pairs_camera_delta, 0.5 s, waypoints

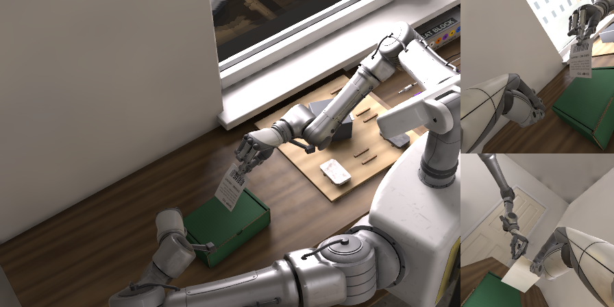R 29 49 1819, -61 78 15, -52 -25 -81, 0, tips 17 43 134, 18 55 135, 7 49 68, -11 47 60. L -140 205 1751, -1 36 93, 26 90 -35, 0, tips 17 -44 134, 25 -55 135, 7 -53 135, -11 -44 65. Base. Camera 2383, -8 -65 -75

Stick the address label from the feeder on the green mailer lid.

R: position x=-51 y=+39 z=-26 rotation rx=-0.2 ry=-2.1 rz=-2.6 grip=+1 thumb thumb_x=+2 thumb_y=+12 thumb_z=-5 index index_x=+2 index_y=-13 index_z=-5 middle middle_x=+0 middle_y=-1 middle_z=+1 ring ring_x=+0 ring_y=+0 ring_z=+0 | L: position x=-7 y=-5 z=+16 rotation rx=-1.9 ry=+2.0 rz=+1.2 thumb thumb_x=+0 thumb_y=-3 thumb_z=-1 index index_x=-1 index_y=+3 index_z=-1 middle middle_x=+0 middle_y=+1 middle_z=-1 ring ring_x=+0 ring_y=+0 ring_z=+0 | base forward=+0 left=+0 turn_left=+0.0
